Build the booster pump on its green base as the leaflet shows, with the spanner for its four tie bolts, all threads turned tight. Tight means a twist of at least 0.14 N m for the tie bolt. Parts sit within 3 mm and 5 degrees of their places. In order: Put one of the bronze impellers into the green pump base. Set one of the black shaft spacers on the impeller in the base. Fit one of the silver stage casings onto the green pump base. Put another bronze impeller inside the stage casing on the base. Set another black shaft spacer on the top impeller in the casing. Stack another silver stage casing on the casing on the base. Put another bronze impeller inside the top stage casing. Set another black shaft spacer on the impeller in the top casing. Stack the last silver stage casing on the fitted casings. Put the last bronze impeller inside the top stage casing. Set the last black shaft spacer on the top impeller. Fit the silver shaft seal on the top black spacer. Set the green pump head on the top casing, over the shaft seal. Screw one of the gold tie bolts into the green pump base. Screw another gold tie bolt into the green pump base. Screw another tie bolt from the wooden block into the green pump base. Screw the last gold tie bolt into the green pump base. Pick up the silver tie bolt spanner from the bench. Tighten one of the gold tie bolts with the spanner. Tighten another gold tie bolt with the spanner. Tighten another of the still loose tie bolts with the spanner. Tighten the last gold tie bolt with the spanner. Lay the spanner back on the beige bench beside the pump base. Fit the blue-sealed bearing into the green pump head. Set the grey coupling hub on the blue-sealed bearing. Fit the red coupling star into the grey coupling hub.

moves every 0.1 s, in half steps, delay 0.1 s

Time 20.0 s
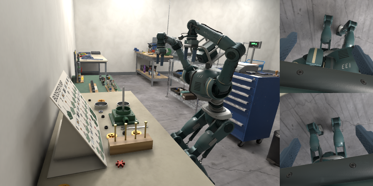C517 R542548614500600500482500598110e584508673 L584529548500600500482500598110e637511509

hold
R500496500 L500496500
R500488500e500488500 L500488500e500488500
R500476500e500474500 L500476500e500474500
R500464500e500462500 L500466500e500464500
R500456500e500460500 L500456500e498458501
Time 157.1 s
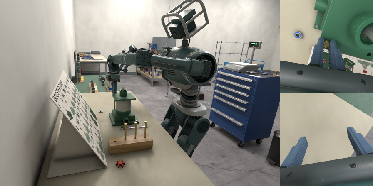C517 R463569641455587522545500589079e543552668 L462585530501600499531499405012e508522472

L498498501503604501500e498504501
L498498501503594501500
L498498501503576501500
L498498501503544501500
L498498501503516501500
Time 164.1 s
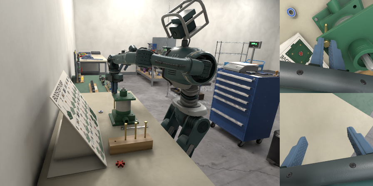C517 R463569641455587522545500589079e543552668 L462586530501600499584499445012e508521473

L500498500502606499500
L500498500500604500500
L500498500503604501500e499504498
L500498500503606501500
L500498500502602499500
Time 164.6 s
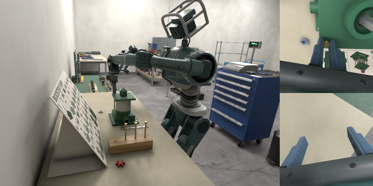C517 R463569641455587522545500589079e543552668 L462586530501600499501499400012e508524472

L500498500502592499500e501504497
L500498500503576501500
L500498500501544502500
hold
L500498500500502500500
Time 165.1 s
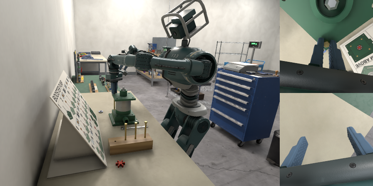C517 R463569641455587522545500589079e543552668 L462586530501600499441500419012e508525472

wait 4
L500496500
hold
hold
L500496500500500500510
hold
hold
hold
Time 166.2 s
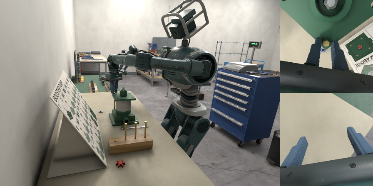C517 R463569641455587522545500589079e543552668 L462585530501600499441500419022e508525472

L500502500500484500500
L500500500500454500500
L500500500500428500500e500496500
L500500500500408500500
L502500499500398500500e500490500
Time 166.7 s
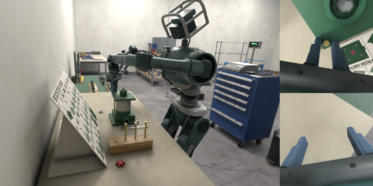C517 R463569641455587522545500589079e543552668 L462585530501600499468500405022e508525472

L500500500499394498500
L500500500497396499500e501486506
L500500500497396499500
L500500500498394501500
L500500500500394500500e502492499
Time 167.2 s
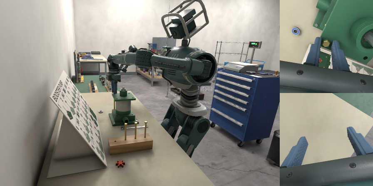C517 R463569641455587522546500589079e543552668 L462585530501600499559499419022e508522472

L500500500500394500500
L500500500498396501500
L500500500498396501500e502486504
L500500500500396500500
L500500500499396498500
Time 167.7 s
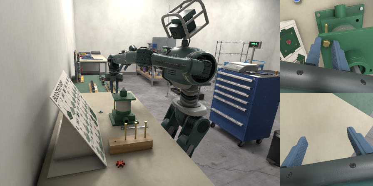C517 R463569641455587522545500589079e543552668 L462585530500600499600500504022e508520473

L500500500499396498500e503486505
L500500500500394500500
L500500500498396501500
L502500499497396499500e503488505
L500500500500396500500
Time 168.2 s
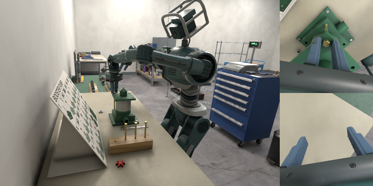C517 R463569641455587522545500589079e543552668 L462585530500600499552501585022e509517474

L500500500500394500500e503484505
L499500498500396500500
L500500500498396501500e503482510
L500500500498396501500
L500500500500394500500e504482512
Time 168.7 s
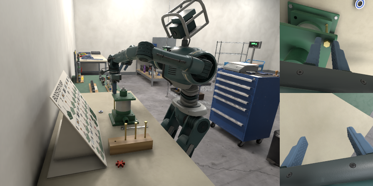C517 R463569641455587522546500589079e543552668 L462585530500600499459501591022e510513476

L500500500500394500500
L500500500499402498500
L501500502500416500500e503486510
L500500500498440501500
L502500499500472500500
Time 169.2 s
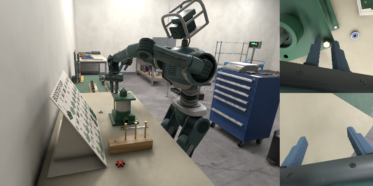C517 R463569641455587522545500589079e543552668 L462585530501600499403501523022e511509478

L500500500500492500500
hold
hold
L500500500500502500478
hold
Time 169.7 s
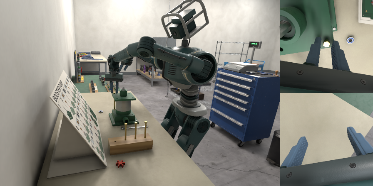C517 R463569641455587522545500589079e543552668 L462585530501600499401501511022e511508479

hold
hold
hold
hold
L500500500500516500500
L500500500502544499500
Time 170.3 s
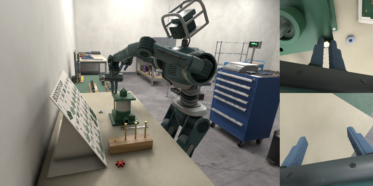C517 R463569641455587522545500589079e543552668 L462585530500600499401501511012e511508479

L500500500502572499500e498510492
L500500500502592499500
L500500500502602499500
L500500500502604499500e497514490
L500500500502606499500
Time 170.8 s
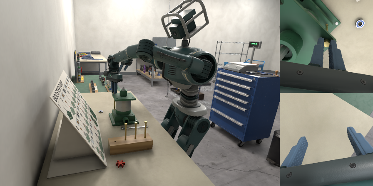C517 R463569641455587522545500589079e543552668 L462585530501600499430501571012e510512477

L500500500502606499500
L500500500503606501500e497514490
L500500500503604501500
L500500500502606499500
L500500500502606499500e498510496
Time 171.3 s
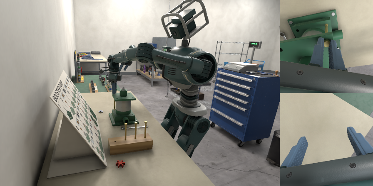C517 R463569641455587522545500589079e543552668 L462585530500600499520501598012e509515474

L500500500502606499500
L500500500502606499500
L500500500502604499500
L500500500502604499500e500508496
L500500500502604499500
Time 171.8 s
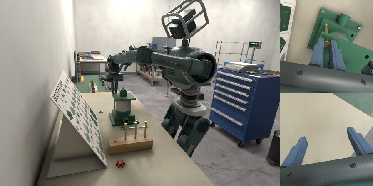C517 R463569641455587522545500589079e543552668 L462586530501600499593500538012e508520473

L500500500503606501500
L500500500503606501500e498508496
L500500500502606499500
L500500500500606500500
L500500500502604499500e499510498
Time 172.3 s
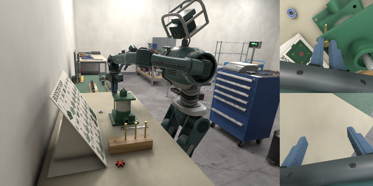C517 R463569641455587522545500589079e543552668 L462586530501600499583499444012e508522472

L500500500502606499500
L500500500503606501500e499504498
L500500500503606501500
L500500500503606501500
L500500500502598499500
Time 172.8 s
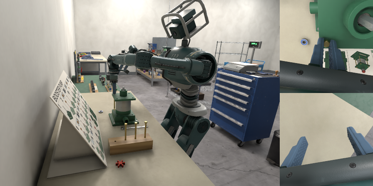C517 R463569641455587522545500589079e543552668 L462586530501600499500499400012e508524472

L500500500502584499500e500502500
L500498500503560501500
L500498500501528502500
L500498500500508500500
hold
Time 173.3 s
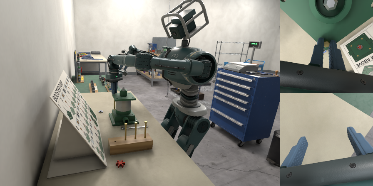C517 R463569641455587522545500589079e543552668 L462586530501600499440500420012e508525472

hold
hold
L500498500500498500510
hold
L500500500500500500500
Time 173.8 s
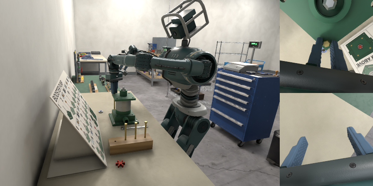C517 R463569641455587522545500589079e543552668 L462585530500600499440500420021e508525472

hold
L500502500500484500500
L500500500500454500500
L500500500500426500500
L500500500499408498500e501492502
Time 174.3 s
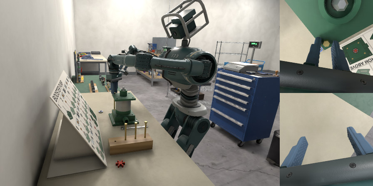C517 R463569641455587522545500589079e543552668 L462585530500600499459500409022e508525472

L500500500499400498500
L500500500498396501500e501488502
L500500500498396501500
L500500500498396501500
L500500500499394498500e500492504
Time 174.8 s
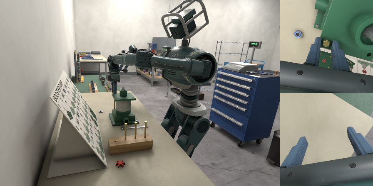C517 R463569641455587522545500589079e543552668 L462586530500600499550499413022e508523472

L500500500499396498500
L500500500500396500500e501488502
L500500500498396501500
L500500500498396501500e502486504
L501500502500394500500
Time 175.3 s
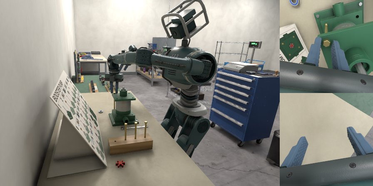C517 R463569641455587522546500589079e543552668 L462586530500600499600500492022e508521473

L500500500500394500500
L499500498499396498500e503484505
L500500500499396498500
L500500500498394501500
L502500499498394501500
